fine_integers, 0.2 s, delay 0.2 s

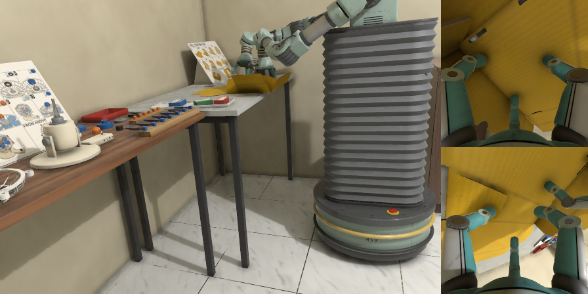R 649 -120 809, 2 53 -85, 3 85 53, 74, tips 0 -44 147, 39 23 146, -39 22 147. L 508 -47 777, 0 0 -100, 100 -5 0, 106, tips 0 60 147, 53 -30 146, -54 -30 146. Base. Camera 65 1673 1029, 37 -88 -30, -93 -36 -10
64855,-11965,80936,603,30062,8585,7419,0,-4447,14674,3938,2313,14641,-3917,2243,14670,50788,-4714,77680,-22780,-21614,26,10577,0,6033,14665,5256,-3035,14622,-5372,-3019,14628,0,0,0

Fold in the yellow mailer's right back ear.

64906,-12837,81986,597,30048,8571,7470,0,-4487,14663,3949,2337,14649,-3952,2254,14673,50719,-4577,77016,-22777,-21658,-7,9076,0,5864,14705,4958,-2509,14684,-5262,-3004,14610,-6,-1,0
